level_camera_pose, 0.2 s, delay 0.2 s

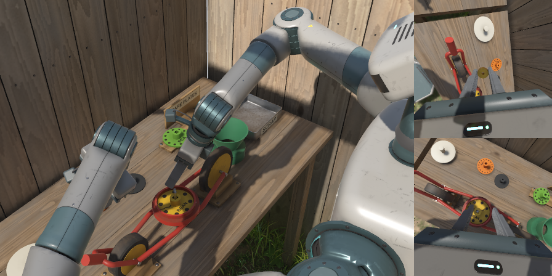R -88 887 887, -39 91 13, 32 0 95, 56. L -251 814 742, -29 91 30, -66 -42 63, 31. Base. Camera 1087, 0 65 76, 100 0 0
R478722472461591513532500595056 L437703436471591530434458563031 B500500500

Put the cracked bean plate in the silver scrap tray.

R484725466462592512530500595056 L437703436471591530434458563000
